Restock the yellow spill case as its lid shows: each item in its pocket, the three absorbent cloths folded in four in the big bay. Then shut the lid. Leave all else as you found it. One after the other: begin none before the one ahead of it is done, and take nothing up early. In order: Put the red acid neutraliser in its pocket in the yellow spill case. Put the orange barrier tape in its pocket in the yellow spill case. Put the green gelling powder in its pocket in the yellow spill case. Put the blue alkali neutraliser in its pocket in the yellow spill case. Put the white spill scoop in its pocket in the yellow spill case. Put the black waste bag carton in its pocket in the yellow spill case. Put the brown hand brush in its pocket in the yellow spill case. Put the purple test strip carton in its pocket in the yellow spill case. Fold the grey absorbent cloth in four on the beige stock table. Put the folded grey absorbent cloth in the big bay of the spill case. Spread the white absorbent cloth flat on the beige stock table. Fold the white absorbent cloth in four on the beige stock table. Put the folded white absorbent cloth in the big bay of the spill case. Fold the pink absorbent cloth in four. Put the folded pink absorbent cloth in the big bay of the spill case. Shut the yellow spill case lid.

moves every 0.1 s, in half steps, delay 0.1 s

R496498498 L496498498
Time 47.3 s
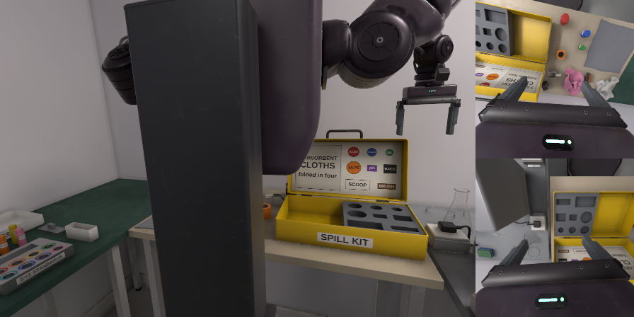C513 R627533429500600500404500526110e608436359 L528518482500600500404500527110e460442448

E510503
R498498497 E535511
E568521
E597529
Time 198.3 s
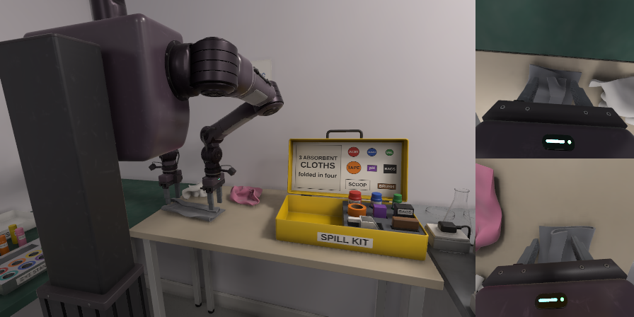C513 R470608497500600500463500407064e521502457 L420609520500600500536500593064e364497495

R494498496507504497500 L515494494506504498500
R494496496511508496500e497496503 L521494494507506495500
R494496496513510495500 L526492494510506494500
R493496499513508495500 L527490493511506496500
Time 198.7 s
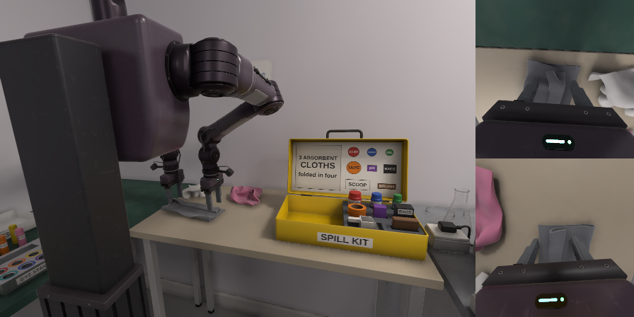C513 R469608497503600506459507409064e521502457 L424608519503600504539495592064e364496495

R493496499512508493500 L526492494511508496500
R491500499514510492500 L527496493511508496500
R492504501513510495500 L527498493511508496500
R496506500507506497500 L527502493510508494500e512500502
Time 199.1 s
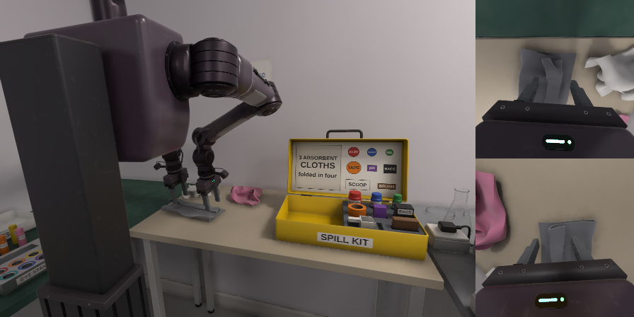C513 R467608497509598516454518413064e520502458 L430607518507599513544486589064e364496495

R497510499504502499500 L526508494509508494500
R499512498 L519512494507506497500
R501512497 L509516496
R502508499 L503514497
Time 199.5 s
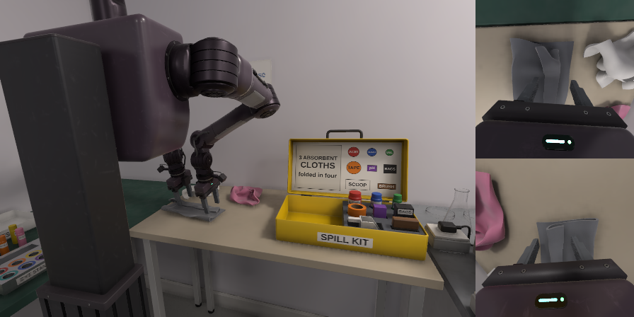C513 R466610497510598518452521415064e518504458 L435609517510598518548479585064e367497495

R499506498 L501512497
R499502498 L499506498
hold
hold
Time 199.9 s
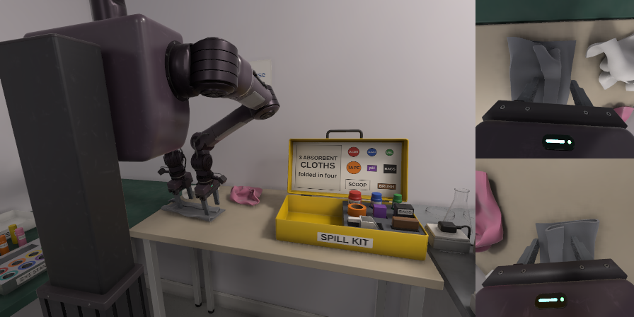C513 R466611497510598518452521415064e518505458 L435611517510598518548479585064e368499495

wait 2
R503498501 L503498503
R505498507 L505498507
R509498512 L508498510
R510498513502500499500 L510498513
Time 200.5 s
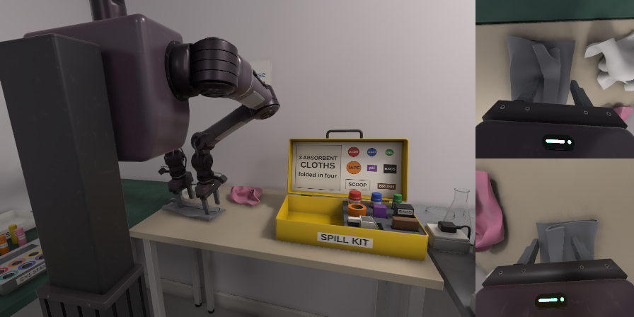C513 R467611498510598518452521415064e518505458 L435611518510598518548479585064e368499495

R510498515 L509498516
R510500513 L510498513
R510498513 L510498513
R510498513500502500500 L510498513
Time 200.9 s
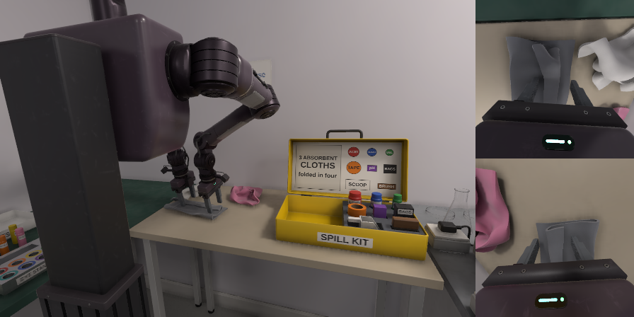C513 R469611502510598519452521415064e518504458 L437611522510598518548479585064e370499495

R510498515 L510498513
R510498513 L510498515
R510496513 L510496513
R510496513 L508496514
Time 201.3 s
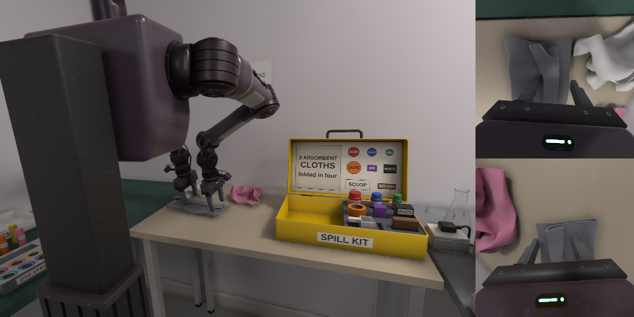C513 R471611505510598518452521415064e518504458 L439611525510598518548479585064e373500496

R510496513 L508496514
R508496514 L508494514
R508494514 L510494513
R509492512 L508492514
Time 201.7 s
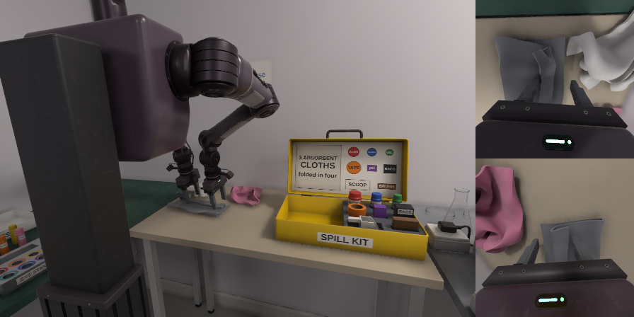C513 R473610509510598518452521415064e518504458 L441610529510598518548479585064e376500496

R508492510e493494505 L506492510
R506494510e491494506 L508492510
R506494509e491496506 L506494509
R504494505 L502494506
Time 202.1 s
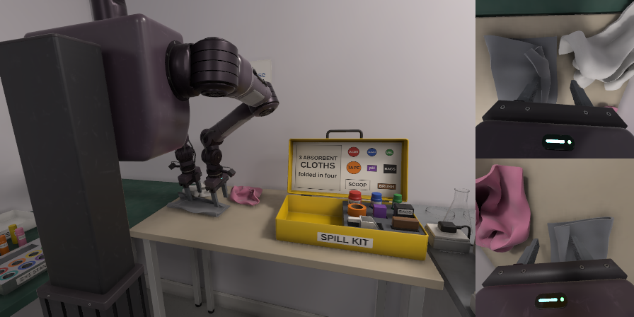C513 R475609512510598518452521415064e517502459 L443609532510598518548479585064e378500496

L503496501
hold
hold
hold
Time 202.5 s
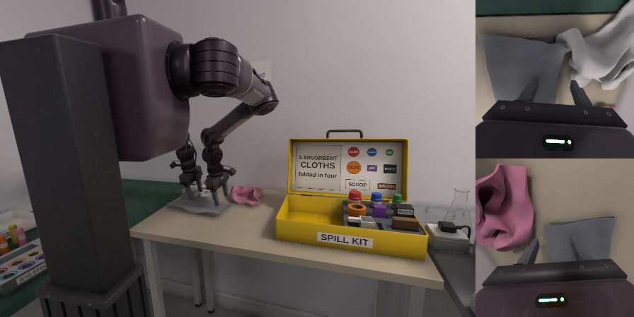C513 R475609513510598519452521415064e517502459 L444609533510598518548479585064e379500496

hold
hold
L499498496
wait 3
R498474494500500500492 L497484497500502500492
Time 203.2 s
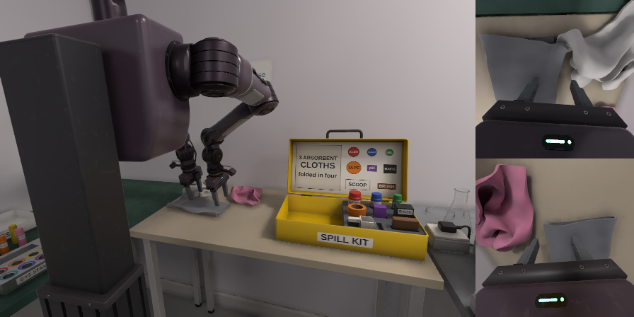C513 R475609513510598519452521415064e517502459 L444609533510598518548479585064e378500496

R497450493 L495470493
R491442493500506500500 L492458490e486472503
R484450493500516500500 L489450489e489468504
R483466496499524503496 L482450488
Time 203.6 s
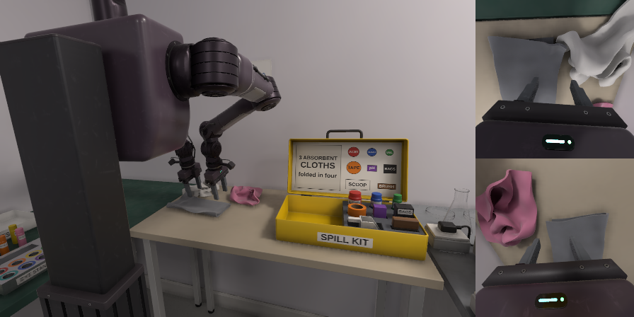C513 R474600512510598518450521416056e519498459 L443603532511598518549479585064e376496496

R486482497498530505500 L473456487498498501494
R486492497498534505500 L463466487496496501500
R484492498500534504500 L455474484495496504500
R484492498500532504500 L452478482495496504500
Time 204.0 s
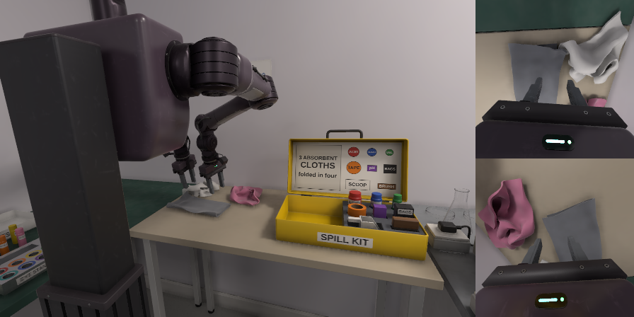C513 R471595512511598515432518429052e517498460 L437594530510598517547480586050e368490496

R484494498498532505500 L450480483494496502500
R481494497498534505500 L451482485494496502500
R481494497500534504500e478498509 L451482485494496502500
R483494496500532504500e478486511 L452480482
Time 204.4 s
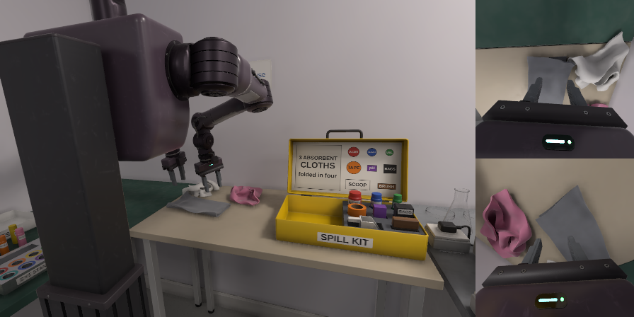C513 R467594512511599511415515449052e513500461 L426589527507599514545484588050e358487494

R484492498498532505500e480494508 L450480483497498503500
R482492498498532505500e481502506 L450482483495496504500
R483494496500532504500e478498509 L453480484494496502500
R484494498500534504500e480492508 L453480484494496502500
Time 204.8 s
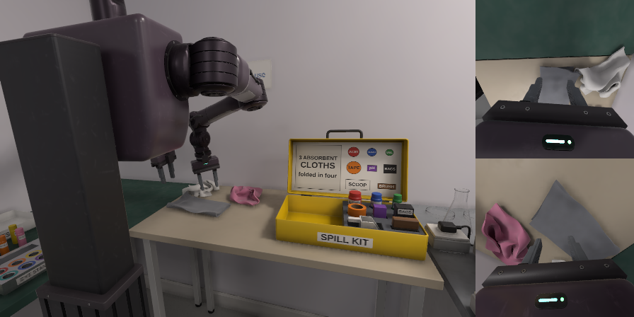C513 R463593512509599507405511472052e509498463 L415585523505599511543488589050e349484491

R482494498498534505500e481498506 L452482482494496502500e471486486
R483494496498532505500e486506501 L450482483495496504500
R483494496500532504500e487508501 L453480484495496504500
R482494498500534506500 L453480484
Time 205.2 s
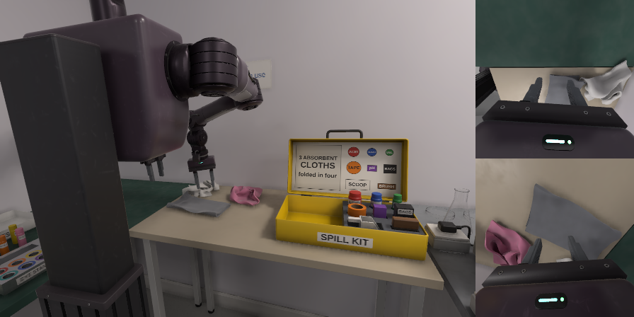C513 R459592512507600504400507497052e506498464 L403581520503600507540492591050e340481487

R482494498498534505500 L450480483496498501500
R481492497498532505500 L451480485494496502500
R481492497500532504500 L453480484495496504500
R484494498500530504500 L457482485495496504500
